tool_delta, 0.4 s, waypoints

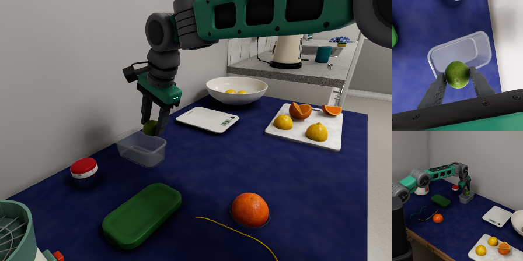R -129 273 545, -27 94 22, -74 -35 57, 48. Camera 388, -1 47 88, 100 2 0

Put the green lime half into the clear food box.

R510525514498500499495
